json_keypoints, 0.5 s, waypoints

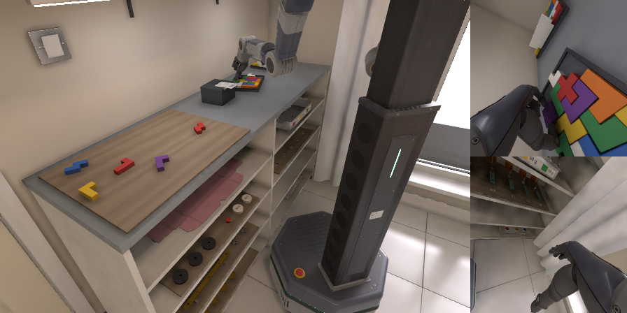R 220 -331 625, -1 0 -100, 100 1 -1, 96, tips 15 -12 123, 21 106 124, 4 106 125, -13 107 122, -28 104 102. L 669 262 896, 21 41 -89, -90 44 -1, 24, tips 17 -19 107, 17 -72 108, 6 -45 63, -10 -43 56, -22 -41 51. Base. Camera -671 565 1327, 81 -17 -56, -23 -97 -4
{"right": {"points": [220.6, -331.2, 744.6, 162.0, -331.5, 624.9, 278.0, -330.7, 624.3], "thumb": [15.0, -12.1, 123.1], "index": [21.1, 105.7, 124.2], "middle": [4.0, 106.3, 125.3], "ring": [-12.5, 106.7, 121.6], "little": [-28.1, 104.4, 102.2]}, "left": {"points": [643.5, 213.0, 1002.0, 649.4, 272.2, 895.5, 689.1, 252.7, 896.0], "thumb": [16.7, -19.4, 107.2], "index": [16.6, -72.3, 108.3], "middle": [6.3, -44.8, 62.5], "ring": [-10.3, -42.8, 56.2], "little": [-21.9, -41.5, 51.3]}, "base": [0.0, 0.0, 0.000]}

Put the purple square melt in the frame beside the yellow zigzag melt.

{"right": {"points": [220.6, -331.1, 744.7, 162.0, -331.4, 625.0, 278.0, -330.6, 624.4], "thumb": [14.9, -12.0, 123.1]}, "left": {"points": [643.5, 213.1, 1002.1, 646.8, 273.6, 895.6, 691.5, 251.5, 896.1], "thumb": [15.5, -15.2, 107.2], "index": [15.5, -77.7, 107.3], "middle": [6.3, -43.7, 71.6], "ring": [-10.2, -40.6, 64.1], "little": [-21.1, -39.6, 57.7]}, "base": [0.0, -0.1, 0.000]}
